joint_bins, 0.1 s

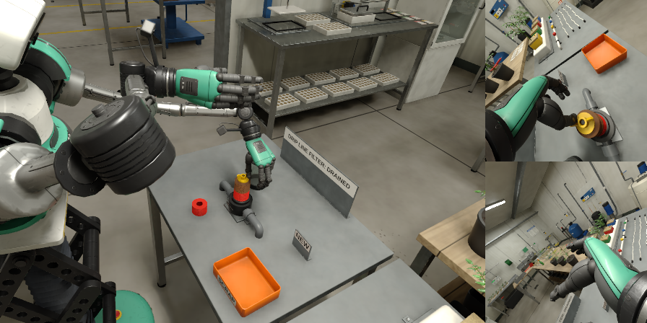R joints 126 33 -104 130 -148 105 2, 477 -56 596, 92 36 -14, 38 -91 15, 96, tips 15 -12 123, 21 106 124, 4 106 125, -13 107 122, -28 104 102. L joints 58 13 -42 47 72 -71 -57, 605 71 172, -1 -2 -100, -32 95 -1, 42, tips 17 -19 124, 23 -76 125, 6 -76 125, -10 -40 66, -21 -39 60. Torso joints 386. Base. Camera 241 -728 910, 29 74 -61, 95 -31 8

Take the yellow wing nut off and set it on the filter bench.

128 128 128 128 128 128 128 255 128 128 128 128 128 128 128 128 128 128 128 128 128 128 128 124 133 129 137 128 126 130 116 127 129 128 128 128 128 128 128 128 128 128 128 128 128 128 128 128 128 128
